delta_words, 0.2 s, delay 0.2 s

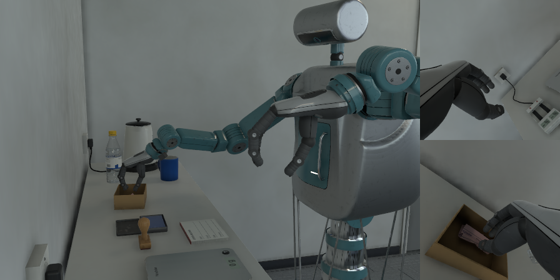R -279 397 1386, -17 99 1, -99 -17 4, 18, tips 15 30 125, 21 63 126, 4 63 126. L 103 143 640, -34 94 -2, 94 34 6, 40, tips 15 -19 125, 21 -74 125, 4 -74 125. Camera 454, 0 16 99, 100 0 0

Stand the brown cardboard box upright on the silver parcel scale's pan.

R left 1 up 35 away 13 tipnear 9 ccw 3 tipright 4 open 7t501495500i500505500m500505500 L open 1t499500500i500499499m500500500
